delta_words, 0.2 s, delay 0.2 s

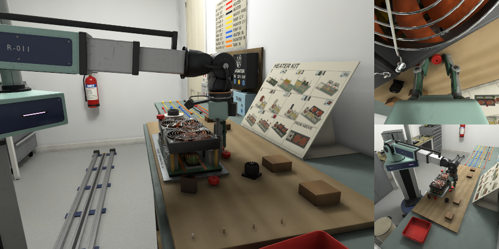R 90 239 708, 0 100 0, 32 0 95, 37. Base. Camera 276, -1 24 97, 100 3 0

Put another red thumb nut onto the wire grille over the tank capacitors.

R right 0 close 21 B500500500
